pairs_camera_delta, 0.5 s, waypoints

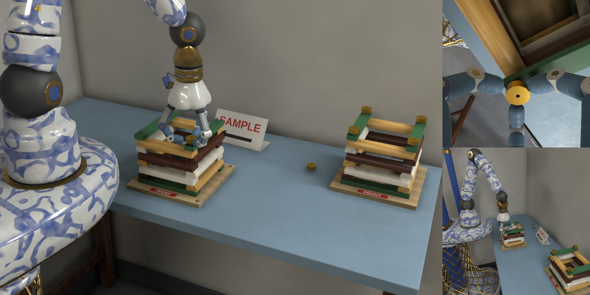R -68 -12 1146, 0 89 46, 99 -5 10, 29, tips 0 -23 132, 19 11 133, -19 12 133. Base. Camera 1463, 0 -89 -46

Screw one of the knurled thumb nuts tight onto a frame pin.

position x=+0 y=+1 z=+0 rotation rx=-0.1 ry=-60.7 rz=-31.5 grip=-1 thumb thumb_x=+0 thumb_y=+0 thumb_z=+0 index index_x=+0 index_y=+0 index_z=-1 middle middle_x=+1 middle_y=+0 middle_z=+0 | base forward=+0 left=+0 turn_left=+0.0
